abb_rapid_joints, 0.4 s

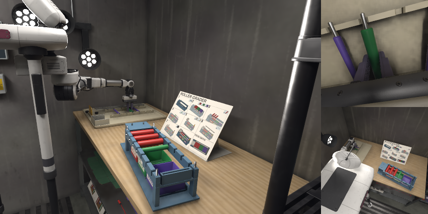R joints -69 88 94 66 90 85 95, 761 369 27, 0 -1 -100, -100 4 0, 21. Torso joints 636. Base. Camera 95 -1160 516, 52 81 -27, 85 -53 4
MoveAbsJ [-68.7,87.9,94.2,66.5,89.8,85.2,94.5], vmax, fine, tool0;
g_MoveTo 21.1;
Set_torso [635.9];
Set_base [0.0,0.0,0.0];

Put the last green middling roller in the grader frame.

MoveAbsJ [-70.1,92.5,91.4,71.3,86.7,89.3,90.2], vmax, fine, tool0;
g_MoveTo 0.1;
Set_base [0.0,0.1,0.0];
